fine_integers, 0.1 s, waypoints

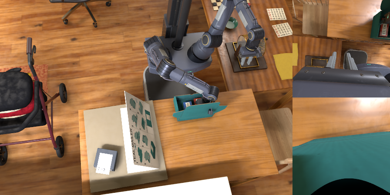R 508 49 876, 6 -14 -99, 0 -99 14, 57. L 312 336 1086, 25 0 -97, 0 -100 0, 30. Base. Camera 1101 -427 2575, -39 7 -92, 14 99 2
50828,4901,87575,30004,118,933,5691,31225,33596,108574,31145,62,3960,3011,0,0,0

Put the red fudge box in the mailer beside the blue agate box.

50816,4867,87483,30105,245,1061,6491,31245,33547,108578,31158,61,3967,3011,20,52,-5
